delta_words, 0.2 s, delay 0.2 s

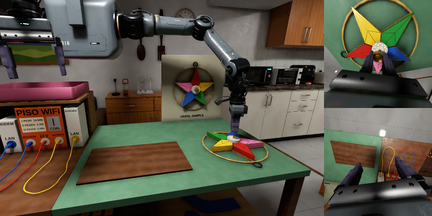R -316 18 408, 6 100 -2, -88 4 -48, 94. L 355 297 701, 3 100 -2, 26 1 97, 27. Base. Camera 396, 0 27 96, 100 0 0

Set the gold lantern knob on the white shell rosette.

R right 0 L right 5 down 18 away 5 tipaway 1 ccw 1 tipleft 1 close 8 B500500500
